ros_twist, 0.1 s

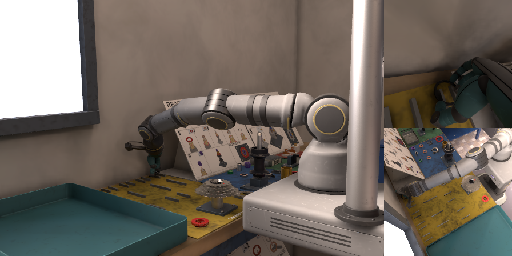R 695 -58 805, 4 -2 -100, 56 -83 4, 25, tips 13 13 91, 13 66 92, 6 36 62. Camera -255 859 1147, 64 -76 -13, -77 -64 -1

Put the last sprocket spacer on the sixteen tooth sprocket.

twist: {linear: {x: 0.000, y: 0.000, z: 0.000}, angular: {x: 0.00, y: 0.00, z: 0.00}}
gripper: {position: 0.024}
thumb: {thumb_x: 0.000, thumb_y: -0.017, thumb_z: -0.010}
index: {index_x: 0.004, index_y: 0.002, index_z: -0.009}
middle: {middle_x: 0.000, middle_y: 0.000, middle_z: 0.000}
